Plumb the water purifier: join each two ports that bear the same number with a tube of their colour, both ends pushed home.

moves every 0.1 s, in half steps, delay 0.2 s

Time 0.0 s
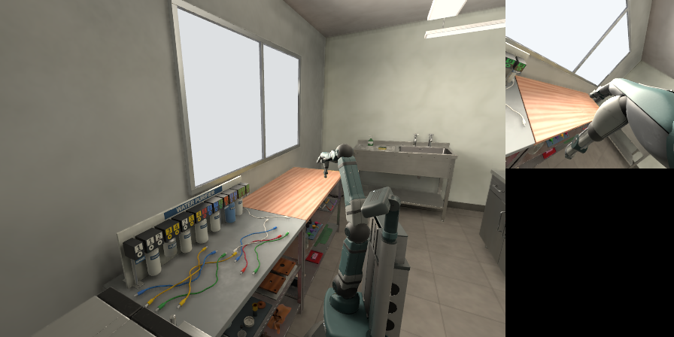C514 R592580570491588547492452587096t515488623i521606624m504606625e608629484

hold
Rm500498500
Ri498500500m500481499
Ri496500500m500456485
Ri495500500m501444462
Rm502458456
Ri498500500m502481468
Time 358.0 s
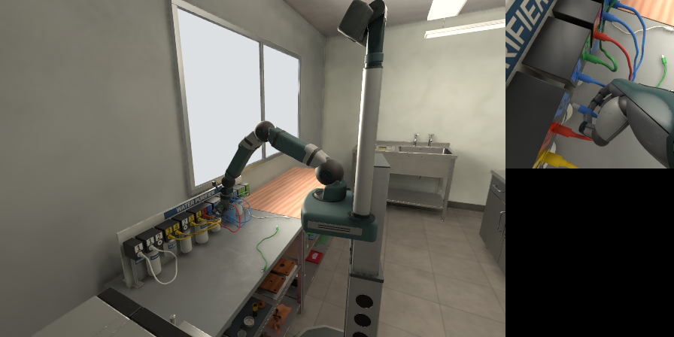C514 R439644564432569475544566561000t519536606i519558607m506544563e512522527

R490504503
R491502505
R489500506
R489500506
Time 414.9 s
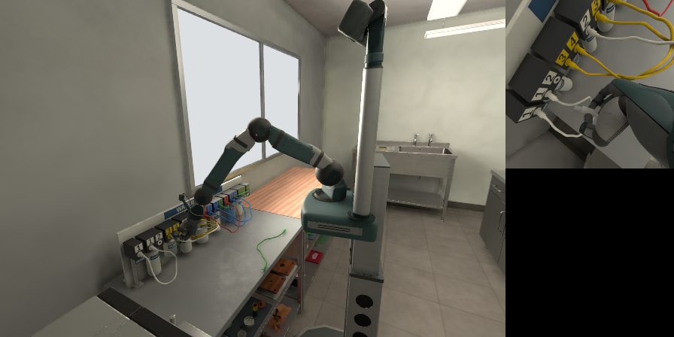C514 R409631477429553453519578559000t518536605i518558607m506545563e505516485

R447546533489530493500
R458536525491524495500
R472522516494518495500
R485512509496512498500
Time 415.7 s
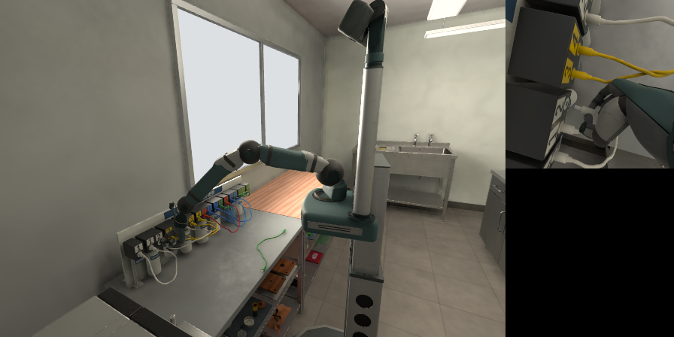C514 R394644486422554469541582541000t518536605i518558607m506545563e495539488

hold
R498500497
hold
R493502498
R489502499500500503500
R487502500500502503500
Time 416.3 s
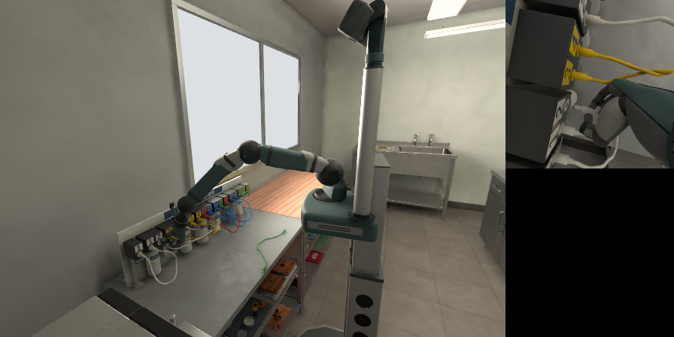C514 R394644487422554469541582540000t518536605i518558607m506545563e495539489

R487502500
R487500503
R487500503
R487500503
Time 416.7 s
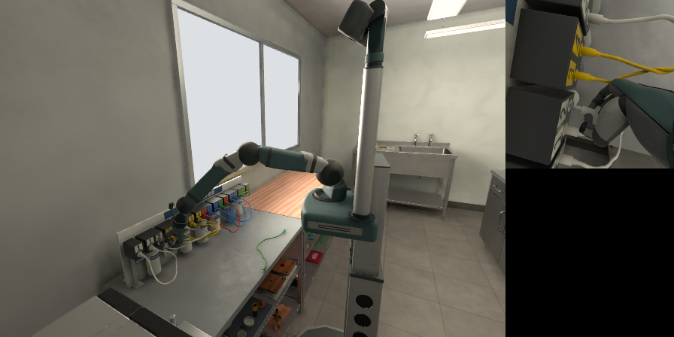C514 R392644488421554470541582539000t518536605i518558607m506545563e494541489

R488500501
R490500500
hold
hold
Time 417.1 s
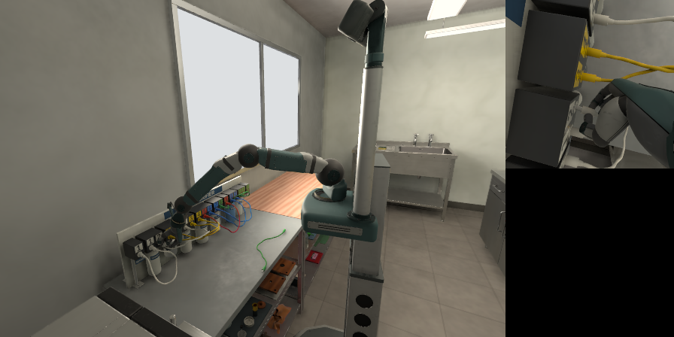C514 R390644489421554471541582539000t518536605i518558607m506545563e494543489

hold
hold
R493498501
R493498501500500503500
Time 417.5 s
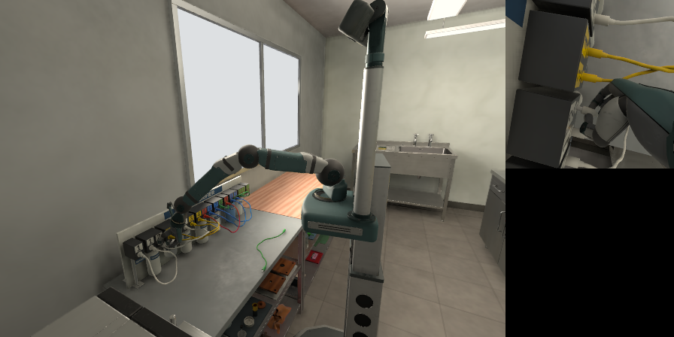C514 R390644489421554471541582539000t517536605i518558607m506545563e494543489

R494496502498506507500
R495494504496510511500
R496492505495512514500
R495494504497508512500
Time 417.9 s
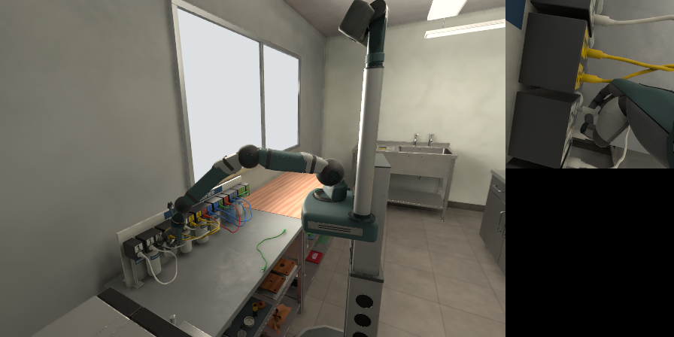C514 R389644490419552472541583538000t516536605i518558607m506545563e494543490

R492496503498504507500
R488496504t505520487i505480487
R485496507
R482496509
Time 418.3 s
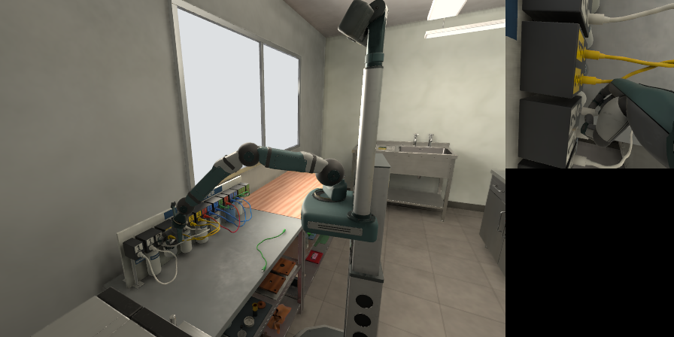C514 R389643491415547476538586533000t516536606i518558607m506545563e494542490

R477496510
R477496510
R498502501500500500500
hold
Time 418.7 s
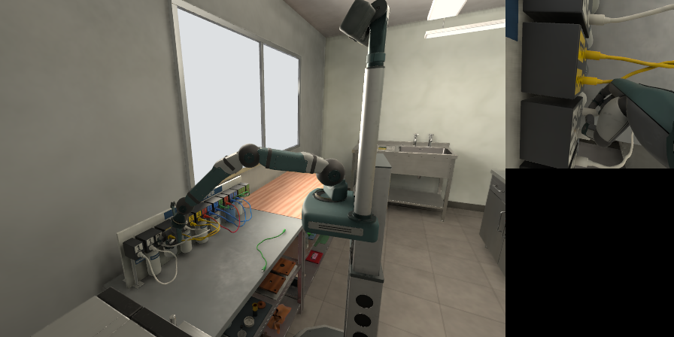C514 R388643491415547477539586532000t514537605i518558607m506545563e494543490

hold
hold
hold
hold
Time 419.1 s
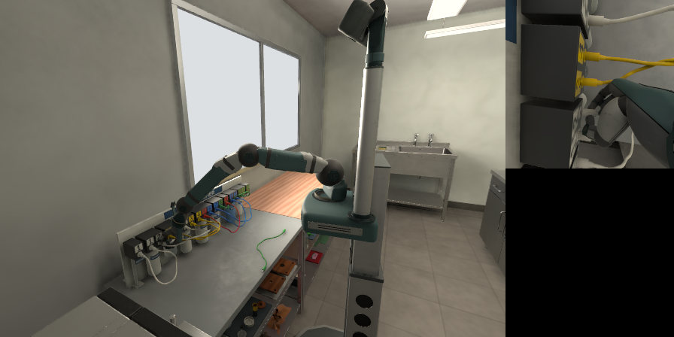C514 R388643492415548477540586532000t513536606i518558607m506545563e494542490

R502502496t507519488i504482489
R508502491t506509495i502491495m500499505
R508502491501496502500t505498499i500503499m500501507
Rt504494501i499507500m500499510
R511500491502494506500t504493501i499507500m500500510
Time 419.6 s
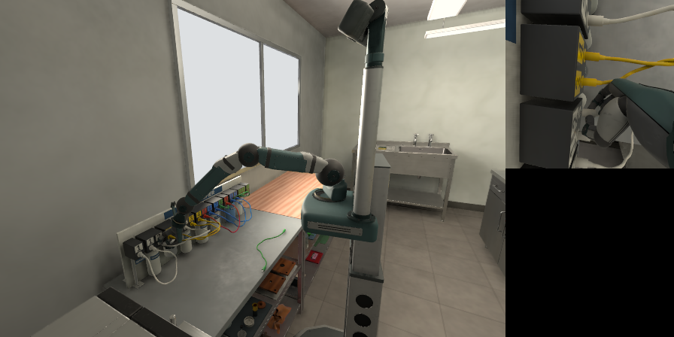C514 R389643491415548477540586532001t514535606i519558608m507544565e494541490

R514502489505490509500t502494502i499506500m500498507
R517504487507488512500t500498500m499501505
R517504487505488514500t499501499m499501504
R521504488507488512500i499502501m499502504
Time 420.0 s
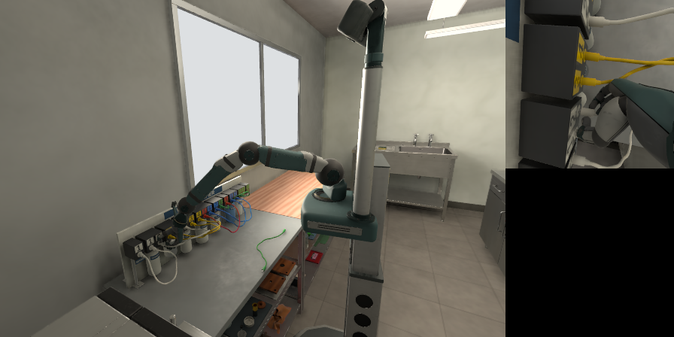C514 R390642490415545474535587536010t518528607i518565607m507542574e495539490

R520504490507488512500i499501501m500502503
hold
R512506496i500499500
Rm500501501
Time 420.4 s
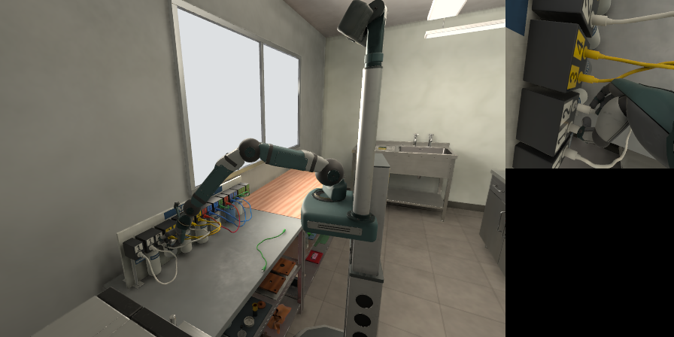C514 R391642489414540469525587542011t517529606i517567608m506543576e495536489

R509506498i500498500m500501500
hold
R507506499t500504500i500495500m500500499
R510508500i501494499
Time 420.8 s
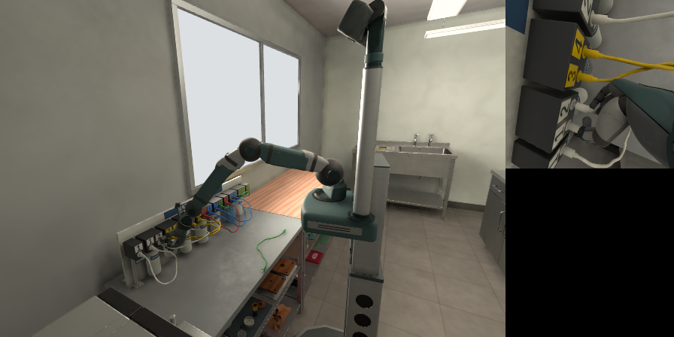C514 R392642488414539468524587543010t517529606i517565608m506544576e496536489

R512510499
Rt500502500i501495500
R506504501i500495500
Rt500502500i499500500
